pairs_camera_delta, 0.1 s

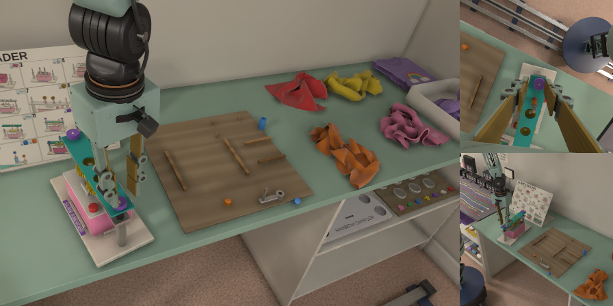R -214 72 756, -14 74 66, -71 39 -59, 37. Base. Camera 780, 14 -74 -66

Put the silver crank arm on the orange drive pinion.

position x=+42 y=-19 z=+11 rotation rx=+0.9 ry=-4.4 rz=-4.0 | base forward=+0 left=+0 turn_left=+0.0
